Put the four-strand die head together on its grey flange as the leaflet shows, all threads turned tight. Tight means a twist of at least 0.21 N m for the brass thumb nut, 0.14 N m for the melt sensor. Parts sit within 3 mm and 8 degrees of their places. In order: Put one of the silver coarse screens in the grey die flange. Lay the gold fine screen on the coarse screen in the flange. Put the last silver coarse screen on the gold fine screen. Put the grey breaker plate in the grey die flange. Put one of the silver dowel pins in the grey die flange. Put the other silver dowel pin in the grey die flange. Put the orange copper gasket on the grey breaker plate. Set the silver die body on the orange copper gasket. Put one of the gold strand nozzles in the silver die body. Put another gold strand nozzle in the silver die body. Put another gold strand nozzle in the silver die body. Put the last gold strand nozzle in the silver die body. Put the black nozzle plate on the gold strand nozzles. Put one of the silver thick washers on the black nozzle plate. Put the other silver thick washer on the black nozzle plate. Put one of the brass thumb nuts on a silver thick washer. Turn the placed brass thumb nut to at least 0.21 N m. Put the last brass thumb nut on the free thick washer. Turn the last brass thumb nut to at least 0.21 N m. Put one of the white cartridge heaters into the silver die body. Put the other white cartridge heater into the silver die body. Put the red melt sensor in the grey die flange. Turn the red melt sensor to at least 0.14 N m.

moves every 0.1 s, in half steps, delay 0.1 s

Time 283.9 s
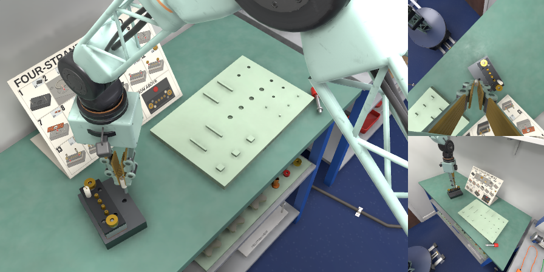C553 R451719388501600502401501512012e518551338

R474512461
R487514481
R494512493
R498508499
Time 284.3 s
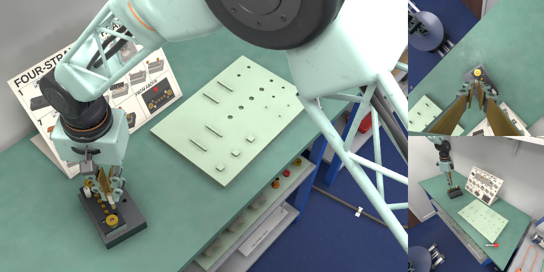C553 R446721380501600501401500512012e514552334

R500506500
R500504500
hold
hold
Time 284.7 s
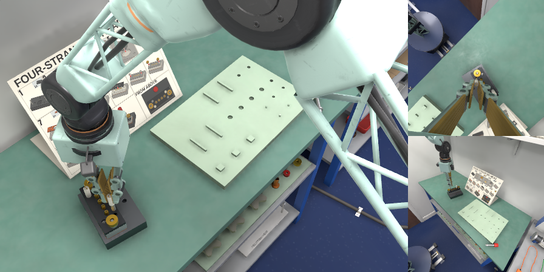C553 R446722380500600500401500512012e513552334

hold
R500518500
R500536500
R499540502
R500528500
